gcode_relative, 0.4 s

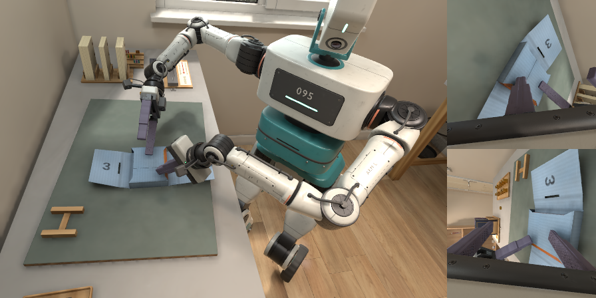R 437 -325 911, 68 56 -47, -36 -30 -88, 127. L 442 -253 855, 12 -69 -71, 11 -70 70, 0. Base. Camera 834 210 1504, -62 -40 -67, -62 78 11

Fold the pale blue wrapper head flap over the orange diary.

T1 G91 G1 X-0.1 Y-0.2 Z-1.3 A-0.2 B-0.1 C0.0 S127.8
T2 G91 G1 X-37.1 Y-29.7 Z-3.0 A0.0 B0.0 C0.0 S0.4
